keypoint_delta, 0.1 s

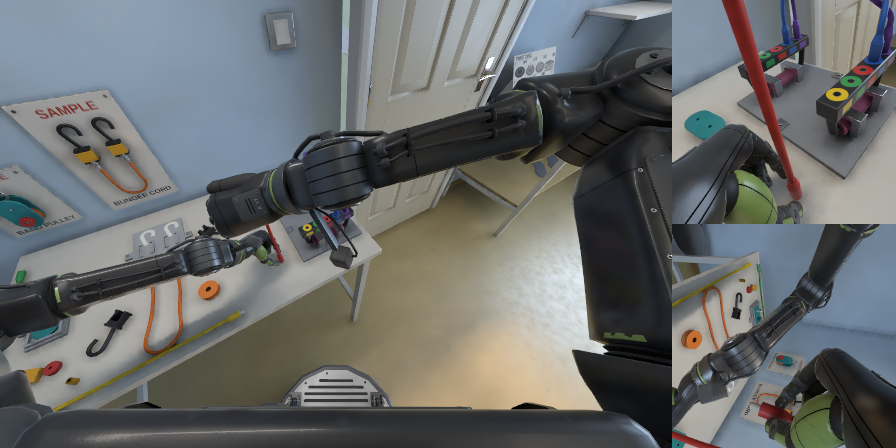R -162 283 263, -42 61 67, -85 1 -53, 3, tips 17 33 124, 16 58 126, 7 45 63, -10 43 55, -22 41 50. L -173 564 349, 44 90 1, 5 -1 -100, 14, tips 15 -26 124, 15 -67 125, 6 -44 75, -10 -40 66, -21 -39 60. Base. Head 0 50. Camera 1389, 0 77 64, 100 0 0

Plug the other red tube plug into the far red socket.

R500500500496500498504500503t500513496i502488495m500500501r500500500l500500500 L510501501501500495500500504t500500500i500499500m500500500r500500500l500500500 B500500500
